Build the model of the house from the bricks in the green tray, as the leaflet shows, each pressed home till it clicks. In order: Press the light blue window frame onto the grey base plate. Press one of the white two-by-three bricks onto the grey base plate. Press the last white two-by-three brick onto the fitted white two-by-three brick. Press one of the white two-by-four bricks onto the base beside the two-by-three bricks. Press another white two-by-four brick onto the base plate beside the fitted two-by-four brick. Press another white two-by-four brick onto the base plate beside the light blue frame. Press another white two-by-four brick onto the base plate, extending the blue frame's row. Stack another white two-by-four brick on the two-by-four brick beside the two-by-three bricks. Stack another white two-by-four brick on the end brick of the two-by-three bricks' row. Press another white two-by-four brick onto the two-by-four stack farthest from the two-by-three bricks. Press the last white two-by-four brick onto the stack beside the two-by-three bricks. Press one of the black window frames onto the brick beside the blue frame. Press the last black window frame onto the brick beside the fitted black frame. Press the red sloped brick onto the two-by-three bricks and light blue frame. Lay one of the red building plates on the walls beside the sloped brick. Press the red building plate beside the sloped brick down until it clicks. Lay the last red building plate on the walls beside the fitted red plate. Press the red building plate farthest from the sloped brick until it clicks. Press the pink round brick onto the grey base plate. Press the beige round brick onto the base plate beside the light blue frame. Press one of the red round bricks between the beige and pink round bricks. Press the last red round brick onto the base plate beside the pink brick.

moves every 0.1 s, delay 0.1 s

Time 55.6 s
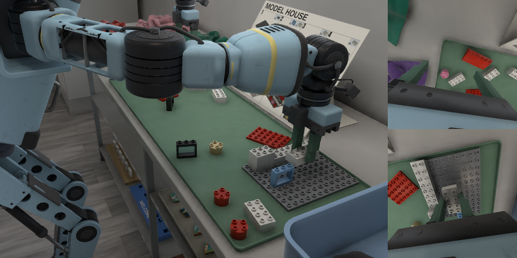C530 R559610409500600501545501411030e485550390 L493597571500600500544500410110e427533606

R501510500
hold
hold
hold
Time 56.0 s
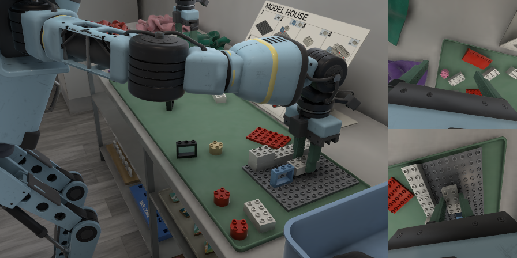C530 R560614409501600502544501410030e486551390 L493597570500600500544500410110e427533606

R499500500
hold
R500500500
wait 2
R498502499e499497498
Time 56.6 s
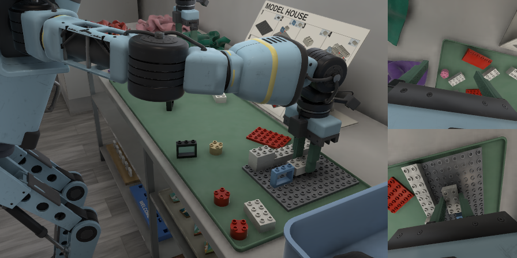C530 R560614409501600502544501410030e485551390 L493597570500600500544500410110e427533606

R496505498
R496506498499500501500
R498506499
R499504498
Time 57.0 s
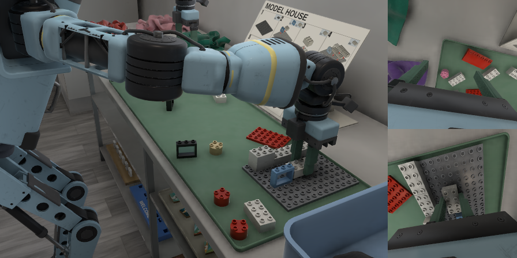C530 R559616409500600501544501410030e485551389 L493597570500600500544500410110e427533606

hold
R499501499
R498501501500500500500
R499505501
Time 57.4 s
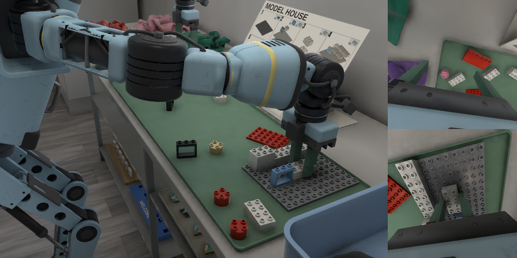C530 R558616409500600501544501410030e485551389 L493597571500600500544500410110e427533606

R500509500
R500513500
R500517500
R500517500
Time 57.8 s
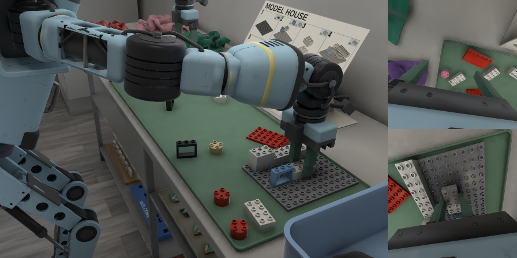C530 R558617409501600501544501410030e485552389 L493597571500600500544500410110e427533606

R500514500
R500508500
R500503500
R500502500
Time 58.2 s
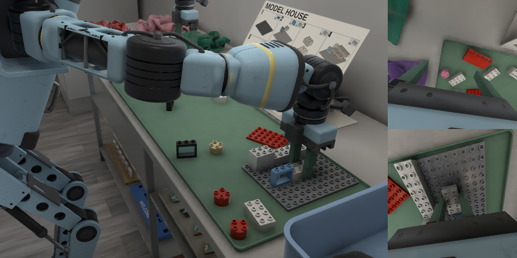C530 R558617409500600501544501410030e485552389 L493597570500600500544500410110e427533606

hold
hold
hold
R501501500500500500512
hold
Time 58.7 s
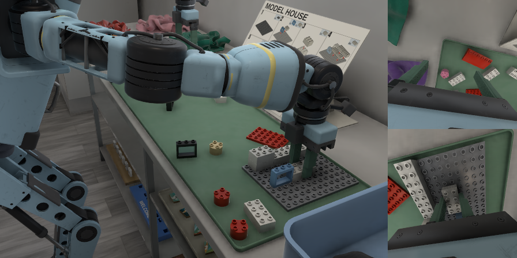C530 R558617409500600501544501410034e485552389 L493597570500600500544500410110e427533606

hold
R500501500
R499499500
R500493500
R500486500
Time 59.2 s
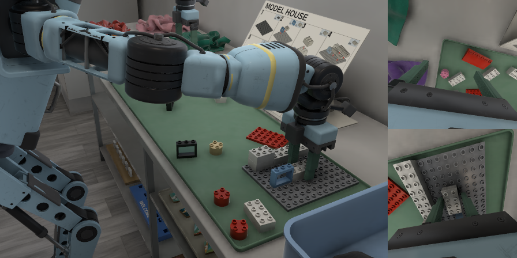C530 R558617409500600501544501410042e485551389 L493597570500600500544500410110e427533606

R500477500
R500469500
R500465500
R500467500e502487501
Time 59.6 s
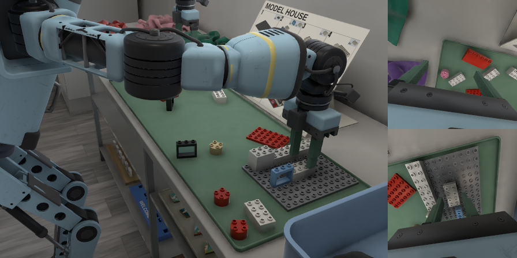C530 R558606409501600501544501410042e484548388 L493597570500600500544500410110e427533606

R501474500
R501482500
R500491500
hold
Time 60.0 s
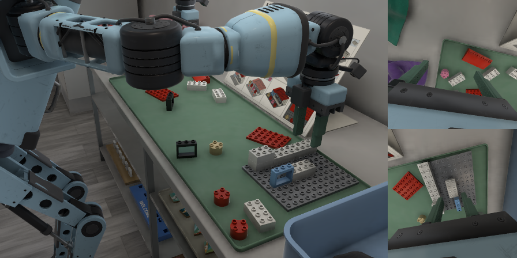C530 R558596409500600501544501410042e484545388 L493597571500600500544500410110e427533606

hold
hold
B500497500
B500491500
B500485500
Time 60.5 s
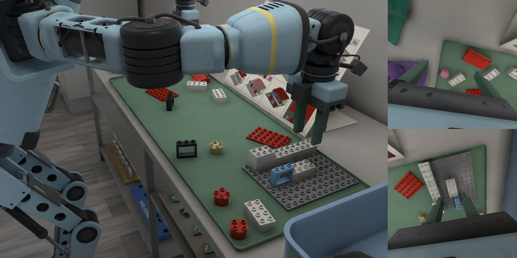C530 R559595408500600501544501410042e485545387 L494597570500600500544500410110e427533605

B500484500
B500488500
hold
hold
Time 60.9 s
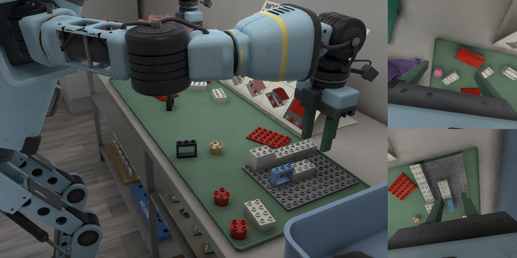C530 R562596402500600502544501410042e487545382 L497597564500600500544501410110e430533601

hold
hold
hold
hold
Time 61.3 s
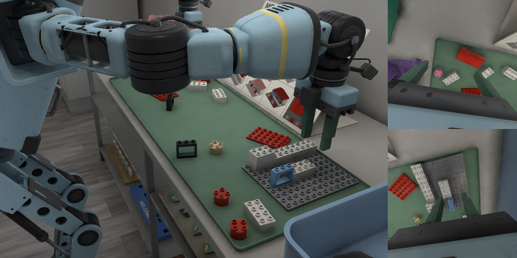C530 R561595403500600501544501410042e487545382 L496597565500600500545500410110e430533601

hold
hold
hold
R498501498500497500504 L498498504
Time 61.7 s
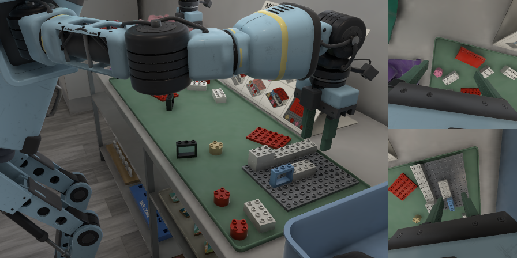C530 R561595403500600501544501410042e487545382 L496597565500600500544500410110e430533601

R494501495500492500500 L496495509
R489502490500486500500 L492491517
R485503486500479500500 L489487524
R481504482500473500500 L485484532
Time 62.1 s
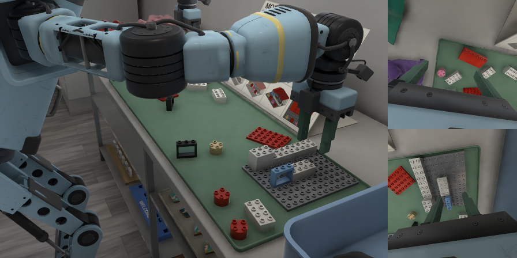C530 R559596401500600501554501416046e485545379 L494595569500600500544500410110e427532603

R478505480500470500500 L482482537e475491520
R476505478500468501500 L482481539e474491519
R476505478500467501500 L483482538e474492517
R477506478501467500500 L484486535
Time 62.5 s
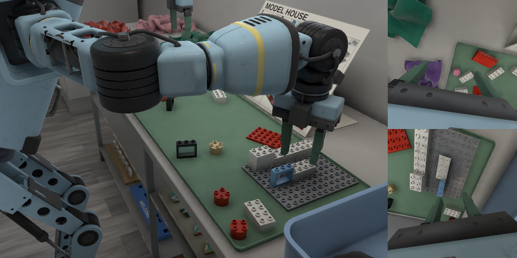C530 R548598391500600501588500453046e473547368 L486586586500600500544500410110e414528614

R477505479501468500500 L486489530
R477506479500468501500 L488495524
R478507480500469501500 L492500518
R480510481500472500500 L495505511
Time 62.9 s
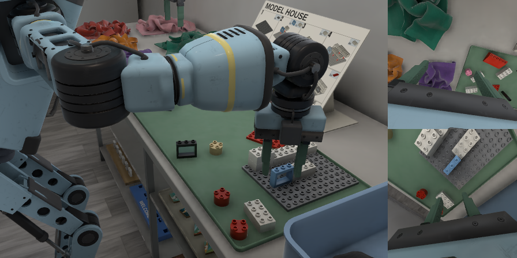C530 R539600383501600502600499494046e465548363 L481582597500600500544500410110e407528618

R483512484500476500500 L498506505
R488515489500483500500
R492516493500489500500
R496512496
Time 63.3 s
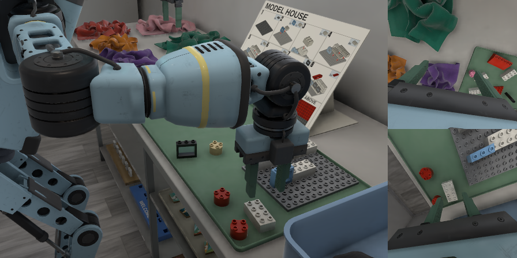C530 R532607376501600501595499531046e456549358 L479584600500600500544500410110e406529619

R498508498500498500500
R500504500 L500500500
hold
hold
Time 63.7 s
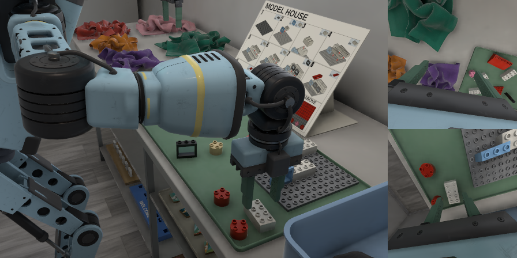C530 R531610375501600501594499534046e456549358 L480584600500600500544500410110e406529619

R500500500
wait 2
R500505501500501500500
R500510502
R499515502
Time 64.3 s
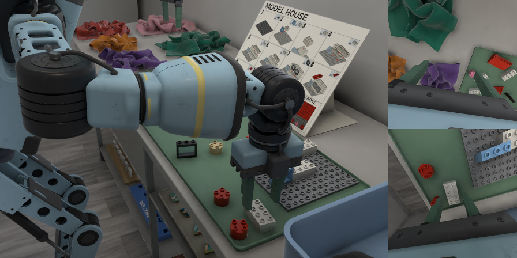C530 R531612376501600501594499533046e456549358 L480584600500600500544500410110e406529619

R499518501500501501500
R500516501
R500512500
hold
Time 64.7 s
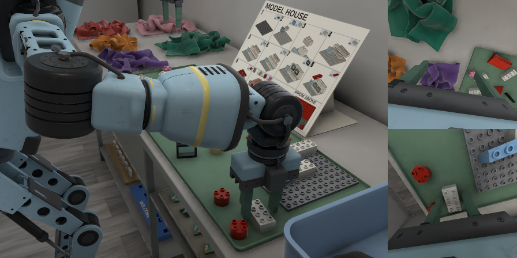C530 R531618376500600501595500532046e457549359 L480584600500600500544500410110e406529619

R500502500
R500500500
hold
R500500500500500500460
R500500500500500500460
